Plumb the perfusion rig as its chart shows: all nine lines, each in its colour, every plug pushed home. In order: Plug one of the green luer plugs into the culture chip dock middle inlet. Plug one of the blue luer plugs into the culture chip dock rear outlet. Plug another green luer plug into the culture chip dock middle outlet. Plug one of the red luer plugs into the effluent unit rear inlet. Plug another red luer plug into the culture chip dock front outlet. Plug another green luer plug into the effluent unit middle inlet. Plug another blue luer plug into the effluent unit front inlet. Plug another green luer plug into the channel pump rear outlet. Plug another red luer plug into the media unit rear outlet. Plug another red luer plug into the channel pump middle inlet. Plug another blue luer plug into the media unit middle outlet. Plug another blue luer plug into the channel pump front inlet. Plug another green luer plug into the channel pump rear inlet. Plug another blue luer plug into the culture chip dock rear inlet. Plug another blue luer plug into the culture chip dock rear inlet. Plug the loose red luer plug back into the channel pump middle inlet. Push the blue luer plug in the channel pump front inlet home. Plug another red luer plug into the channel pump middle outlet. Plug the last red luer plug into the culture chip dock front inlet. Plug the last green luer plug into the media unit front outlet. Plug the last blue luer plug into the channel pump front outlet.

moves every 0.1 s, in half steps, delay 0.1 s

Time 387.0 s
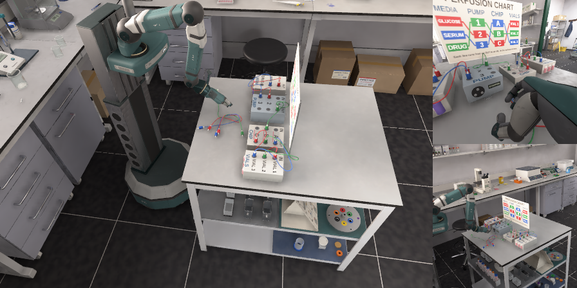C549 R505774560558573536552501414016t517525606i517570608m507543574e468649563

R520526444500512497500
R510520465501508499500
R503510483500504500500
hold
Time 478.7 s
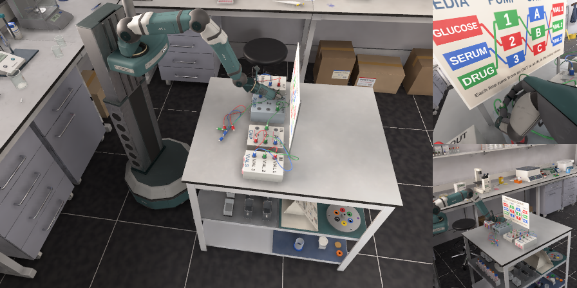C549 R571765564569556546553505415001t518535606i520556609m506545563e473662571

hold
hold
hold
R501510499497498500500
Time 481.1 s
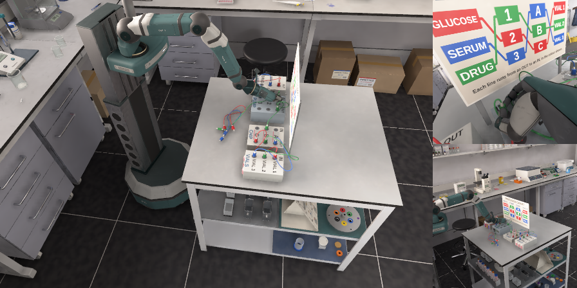C549 R571768564569556545554502416001t518534607i518557609m506545563e473666570

hold
R496516504
R497518506
R497522506
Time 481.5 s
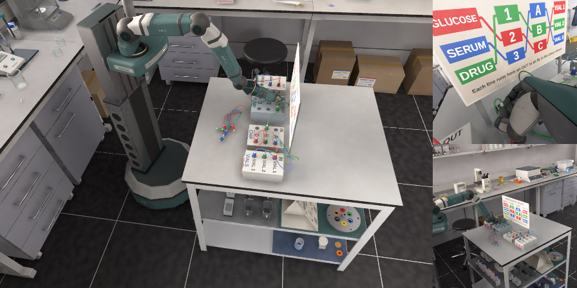C549 R571769563569556545554502416001t519534607i518557609m506545563e473666570

R496524507
R496526507
R496526507
hold
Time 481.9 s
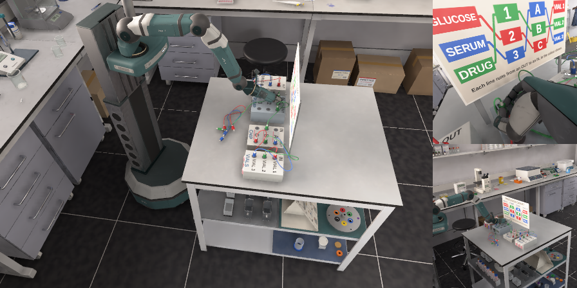C549 R571769563569556545554502416001t521534606i519557609m506545563e473667570

hold
R498516507
R498512507
R498510507
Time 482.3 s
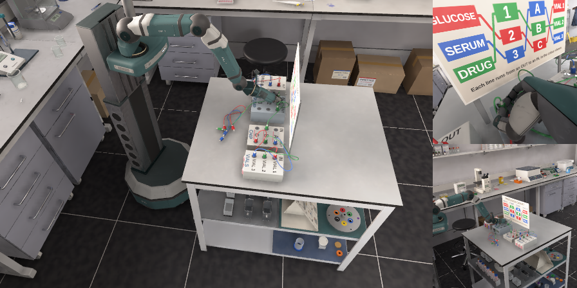C549 R571770563569556545554502416001t521534606i518557609m506545563e473667570

hold
hold
R497514508
R496518510
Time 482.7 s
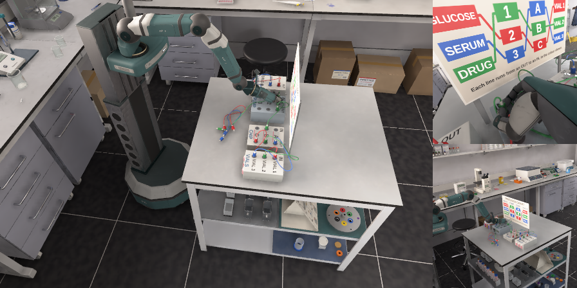C549 R571770563569556545554502416001t521534606i518557609m506545563e473666570

R494522511
R496524510
R496526510
R496528510
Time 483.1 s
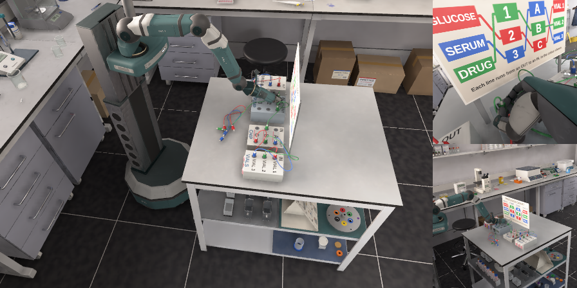C549 R571770563569556545554502416001t521535606i518557608m506545563e473667570

R496526510
hold
R496520510
R496514510
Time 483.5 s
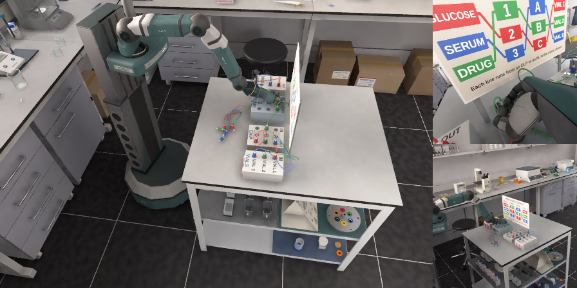C549 R571770563569556546554503416001t521535606i518557609m506545563e473667570

R496512510
hold
hold
R500500500500500500500
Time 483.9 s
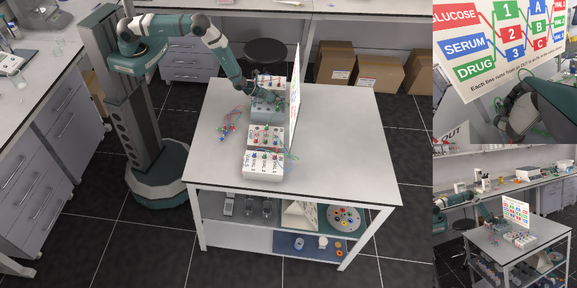C549 R571770563569557546554503416001t521535606i518557609m506545563e473667570

hold
hold
hold
R499500499500500500500 B500500500
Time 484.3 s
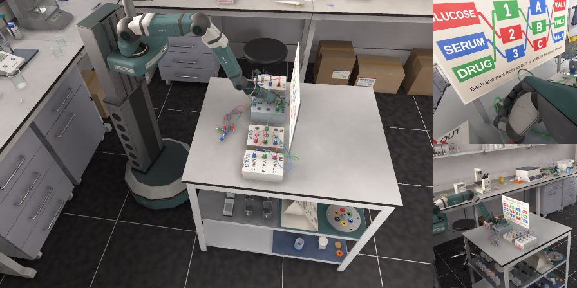C549 R571770563568557545553503416001t521535607i518557609m506545563e473666570

hold
R500500500
hold
hold
R500504506t499517490i504485489
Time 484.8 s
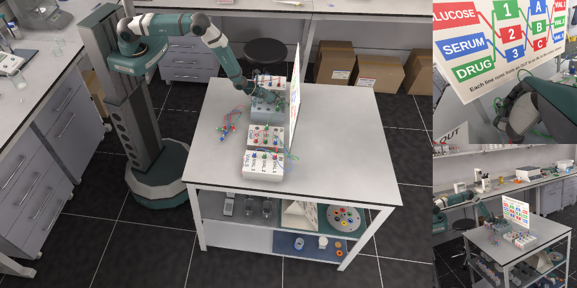C549 R571770563568558545553503415001t521534607i518556609m506545563e473666570

R497512511500498497500t498508496i502494494m500499505
R497514514500498494500t497499499i500504498m500501507
R496514513500498497500t496495499i499508499m500499510
Rt495494500i498508500
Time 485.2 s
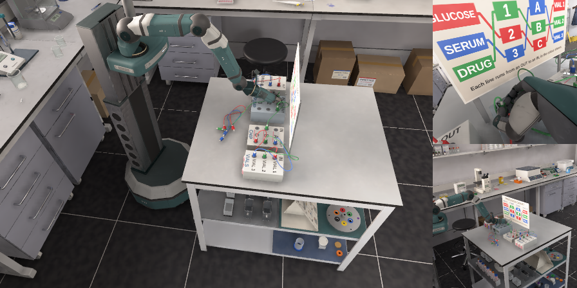C549 R571770564569556546554503416003t522534606i519559607m506545569e473667570

Rt495494501m500500502
Rt494496501i500502500m500500502
hold
Rt494500500i500499500m500500503
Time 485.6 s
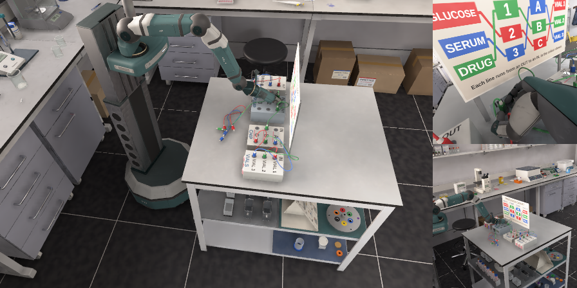C549 R570771564568557546554503416013t519527607i518565608m506543573e473667570

hold
Rt495502499
hold
Rt496503499m500501501
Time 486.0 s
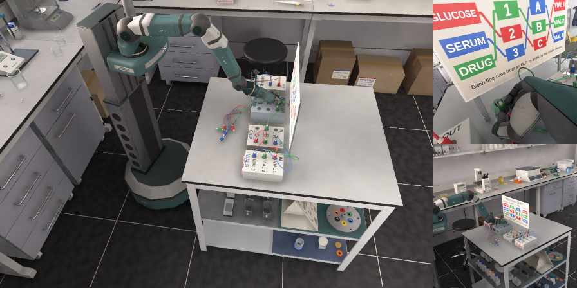C549 R570771564569557545554502416012t518527607i518565608m506543575e473667570

hold
Rt496503499
Rt496503499m500501500
Rm500502500
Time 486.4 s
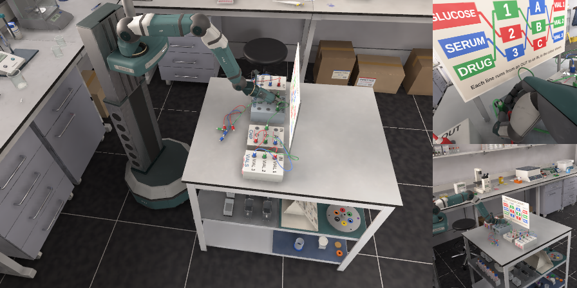C549 R570771564569557545554502416011t517528606i518565608m506543575e473667570

Rt497503499
Rt497502500i500502500
R498506507t495489501i498513500
R496502504501500499500t492485505i498516504
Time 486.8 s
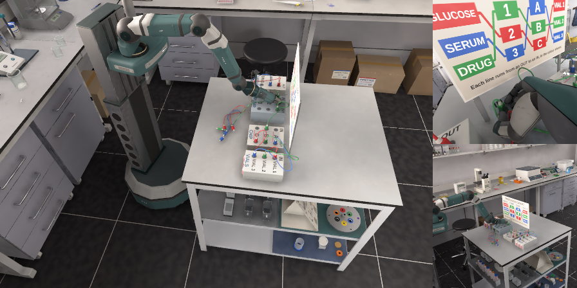C549 R570771564569557545554502416012t517528607i517566608m506544574e473667570

R487496501t492485504
R480486497501502499500t493487503m500500501
R475480494t495490501m500499500
R473476490500502500500t498493500
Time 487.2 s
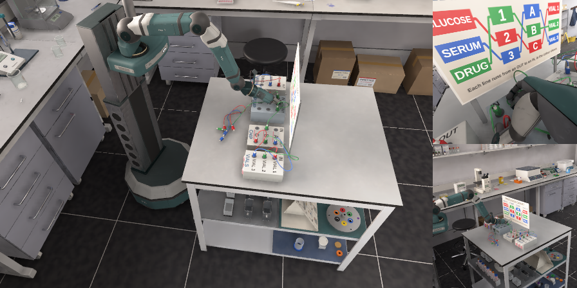C549 R567768561570556544552502415038t511509612i515581612m506545575e473663569

R477480494t500496499
R484484496t500498499
R490490496500500500500t501502499
Rt502504500
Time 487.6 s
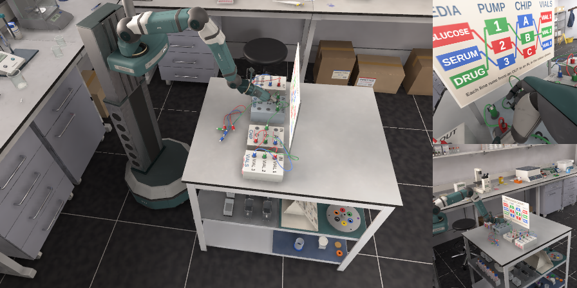C549 R563765560570557544551502414042t511506611i515581612m506544575e472659568

R500500500500500500500t502504500
Rt502504500
Rt502504499
Rt502504499
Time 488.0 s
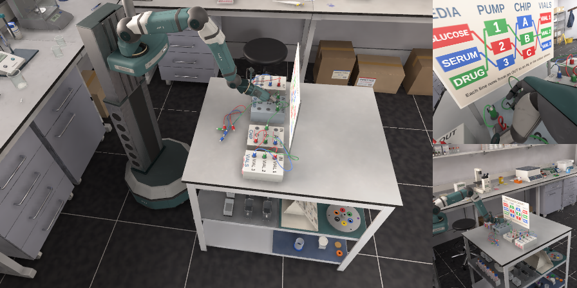C549 R563765560570557543551502414037t514510611i515581612m506544575e471658568

hold
hold
hold
R497498500t500501500
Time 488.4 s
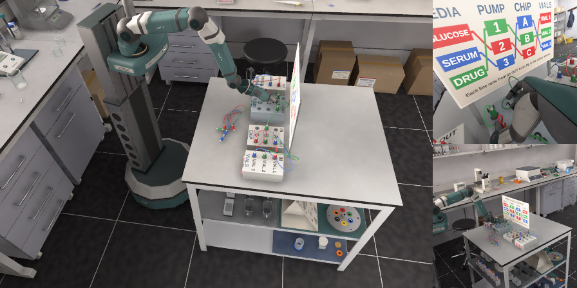C549 R563765560570557543551502414035t515513610i515581612m506544575e471658568

R492488497
R483478491496500501500
R466462480487498507500
R449450468480494514500t500501500
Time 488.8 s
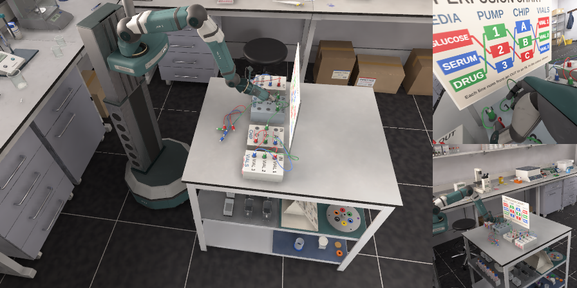C549 R561762558570558542551501414035t515513611i515581612m506544575e471655568

R435446460473492518500
R427448454470490521500t502506495i501494496
R421458454470488524500t502511495i501488496
R424470451470488524500i501489497
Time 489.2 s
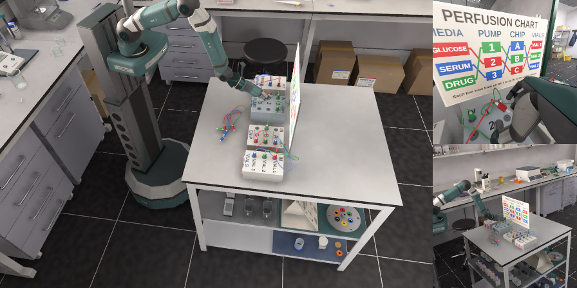C549 R545751547557576531558490419026t516518608i516575609m506544575e462636563

R424480448470488524500t501504499i500500499
R419486445470488527500t501504498i501498498m500500498
R416492442471488528500t500499500i500497500m500500499
R414500441473488529500t500500501
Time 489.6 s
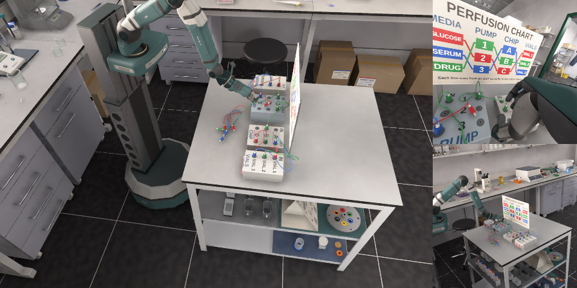C549 R530749537543588519565484426018t517524606i517571607m506544574e455628559

R416508440476486529500t500501500i500498500
R416514440476486529500t501509497i502492497m500500498
R416526440476484529500t500501499i500498499m500500501
R417538441478484529500t500504499i500495499m500500499
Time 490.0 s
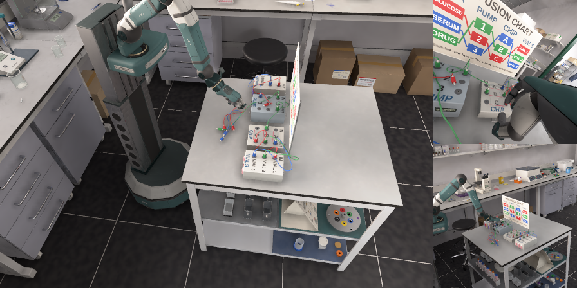C549 R512751524523597505575486436011t517528605i518564606m506544573e448623553

R424552445480482531500t500498502i499504502m500500502
R436562451481480529500m500500501
R451570461486480525500
R465570473490482521500t500499500
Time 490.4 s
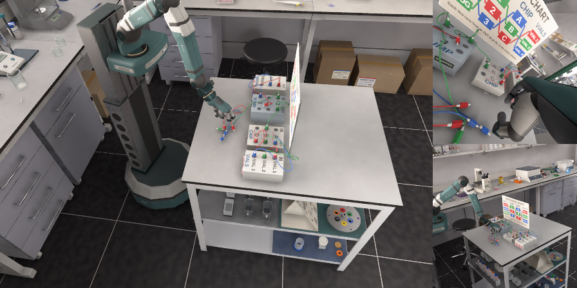C549 R496762514502600493585494448013t517527606i517567608m506544574e447626545

R479554484491486514500
R490536493496492507500
R496516496
hold
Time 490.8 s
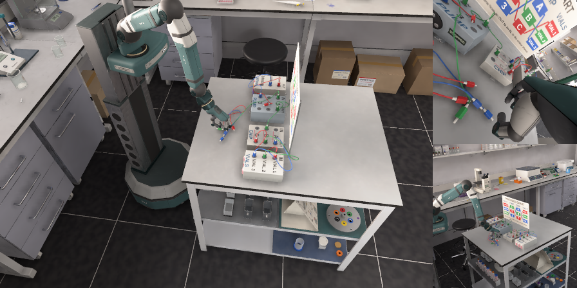C549 R492773511494599488590500456014t517527606i517567608m506544574e449634540

R500500500500500500500
hold
R500500500
hold
R501498501
R504494507500498500500
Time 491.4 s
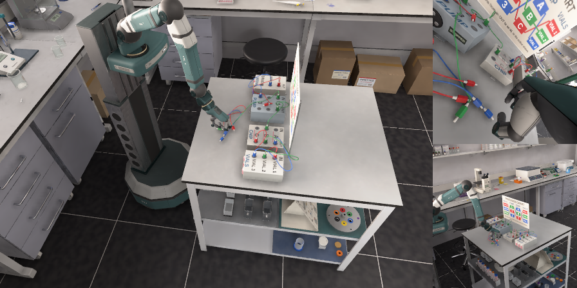C549 R492773510494599488590500456014t517527606i517567608m506544574e450635540

R511500517500496500500
R519510526500492500500
R522526529500492500500
R518542527500492500500
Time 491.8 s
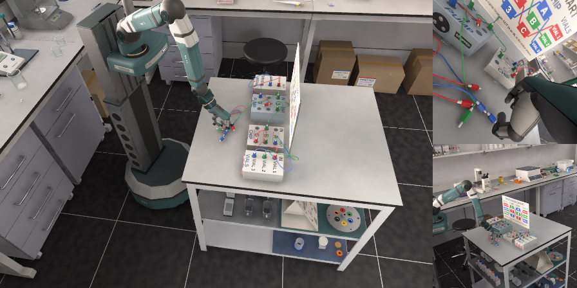C549 R495774514494599487591500459014t517527606i517567608m506544574e451635541

R511544517
R506532509
R501516504
hold
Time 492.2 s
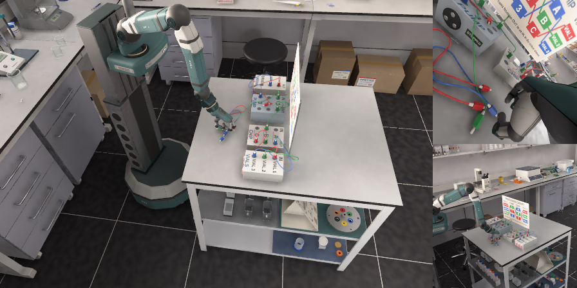C549 R497781517495599487592500462014t517527606i517567608m506544574e455642542

hold
hold
R501508499
R501518499
R503528500500498500500
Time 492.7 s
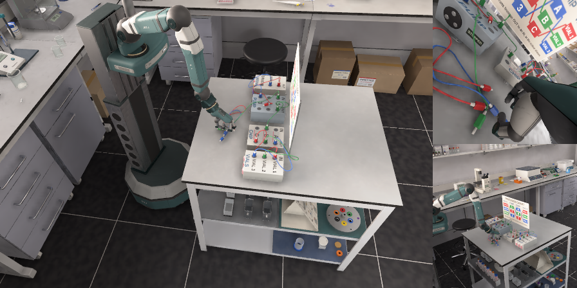C549 R497783517495599487592500462014t517527606i517567608m506544574e456643542

R503530500
R500528500
R500522500
R500516500
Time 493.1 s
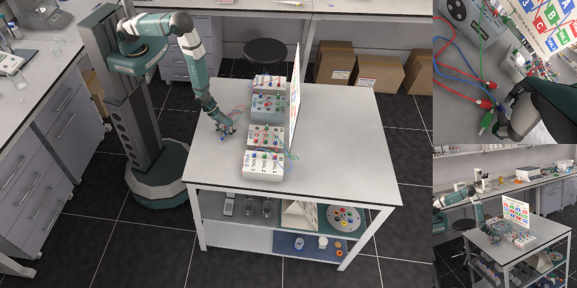C549 R498789517494599487593500462014t517527606i517567608m506544574e458649541

R500512500
hold
hold
Rt500505500i500495500
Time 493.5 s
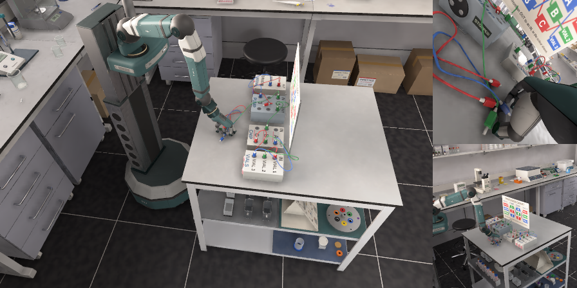C549 R498791517495599487593500462014t517527606i517567608m506544574e458652540

hold
Ri501495500
Ri501495500
Rt500501500i500495500
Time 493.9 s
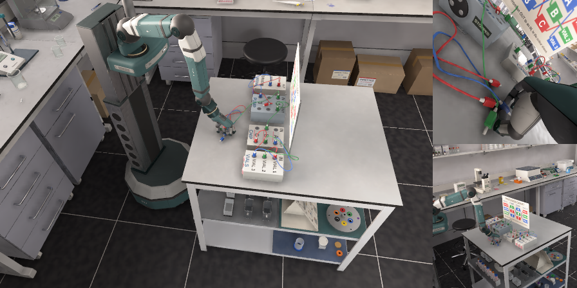C549 R498791517495599487593500462007t517531606i518562608m506544574e458651540

Rt500502500i500495500
Rt500503500i500495500
Rt501501500i501494500
Rt501502499i501496498
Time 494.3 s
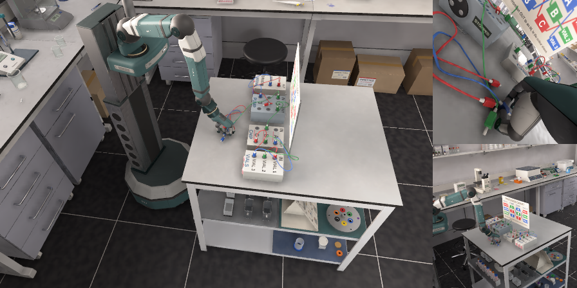C549 R498791517495599487593500462003t517533607i518557609m506544574e458651540

R500500500500500500500t501507497i502493496m500500497
Rt501511495i502491494
Rm500500497
Rm500500497
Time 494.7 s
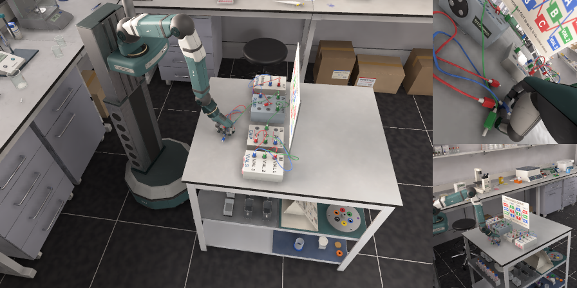C549 R498791517495599487593500462001t518534606i520556608m506544571e458651540

Rm500500497
Rm500500497
Rm500500497
hold
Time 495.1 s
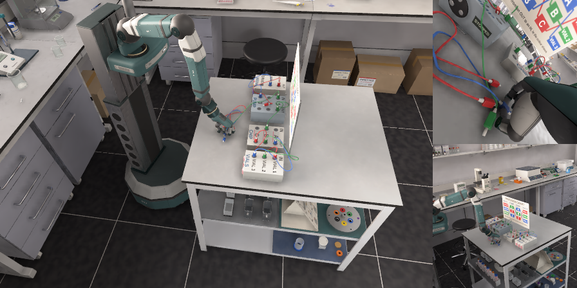C549 R498791517495599487593500462000t518535606i520556608m506544568e458651540

Ri501490495m500500497
hold
R499492501
R494482506t501509496i500490494m500501498
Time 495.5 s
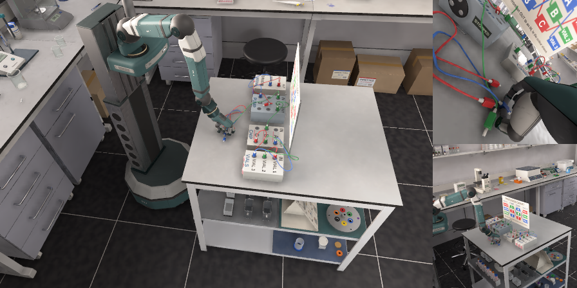C549 R498791517495599487593500462000t518535606i520556609m506544565e458651540

R480472517500498500500
R464466532
R453466543500498500500
R448472550500496500500
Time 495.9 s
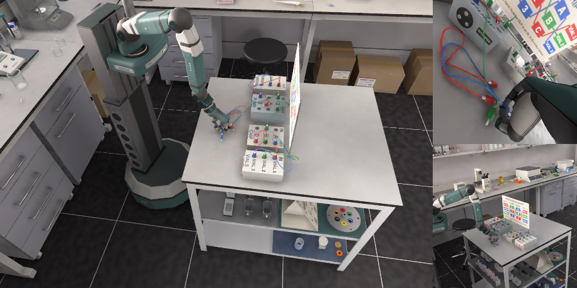C549 R493784522495599487593500463001t517534606i518556609m506545563e457646542

R450490560500492500500
R454506567500490500500
R458516572500490500500
R461522572501488501500
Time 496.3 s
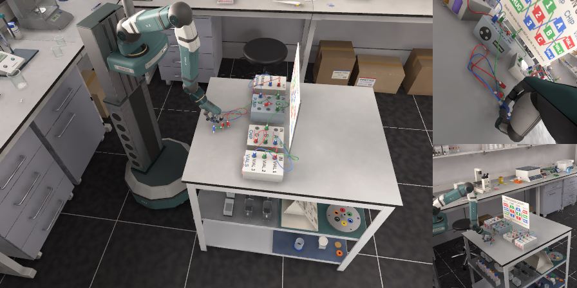C549 R481783536496599486595499469001t517534606i518556609m506545563e459643547

R465530565501488501500
R474534556500488500500
R485530537
R494522517
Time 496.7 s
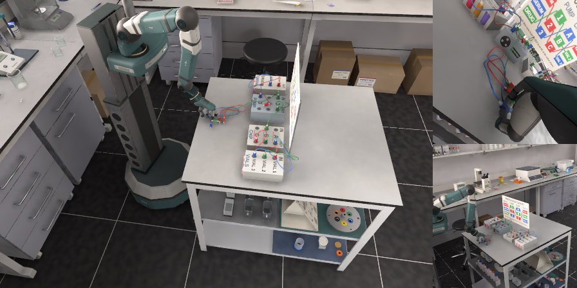C549 R475789547497599486597500476001t517534606i518556609m506545563e463649550

Rt501505497i501495496m500499502
Rt500498499i500504498m500499506
R501502501t500495499i499510499m500499510
Rt500493501i499511500
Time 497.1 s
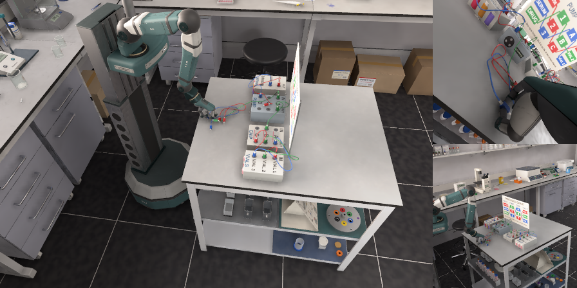C549 R475791548497599486597500477003t518533606i518558607m506544567e464652551

Rt500494501m500500505
hold
Rt500499500
Ri499501501
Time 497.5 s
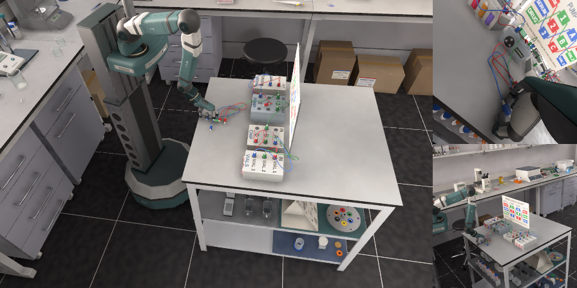C549 R475791548497599486597500477014t518526606i518567607m506543574e464652551

hold
hold
hold
hold
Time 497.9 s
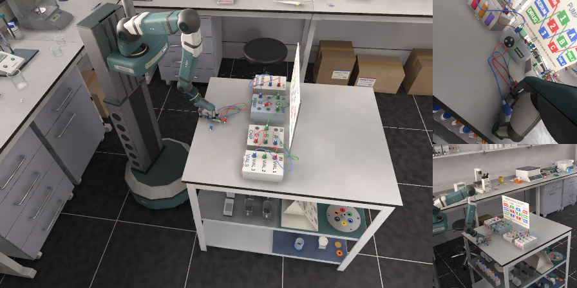C549 R475791548497599486597500477014t518526606i517568608m506543574e464652551

hold
Ri500500501
R500498500
R500492500
